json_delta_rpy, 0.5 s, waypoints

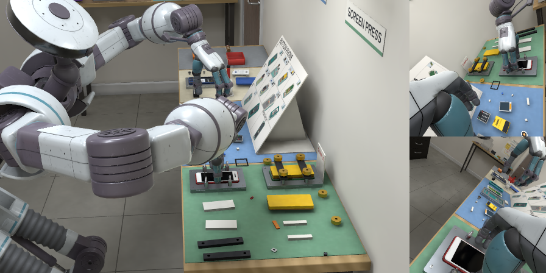R 591 -53 41, 0 0 -100, -7 100 0, 60, tips 21 18 153, 30 98 155, 6 98 154. L 571 241 162, 0 0 -100, -75 66 0, 69, tips 21 -13 153, 30 -103 155, 6 -103 154. Camera 593 -1417 838, -2 89 -45, 100 1 -2

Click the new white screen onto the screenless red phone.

{"right": {"position": {"x": -0.3, "y": 0.0, "z": 1.7}, "rotation": {"roll": 0.0, "pitch": 0.1, "yaw": 0.0}, "grip": 0.34, "thumb": {"thumb_x": 0.0, "thumb_y": 11.2, "thumb_z": 0.0}, "index": {"index_x": 0.0, "index_y": -10.9, "index_z": 0.0}, "middle": {"middle_x": 0.0, "middle_y": -10.3, "middle_z": 0.0}}, "left": {"position": {"x": 0.1, "y": -0.2, "z": 0.0}, "thumb": {"thumb_x": 0.2, "thumb_y": 0.1, "thumb_z": 0.1}, "index": {"index_x": 0.0, "index_y": -0.2, "index_z": 0.0}, "middle": {"middle_x": 0.0, "middle_y": -0.2, "middle_z": 0.0}}}
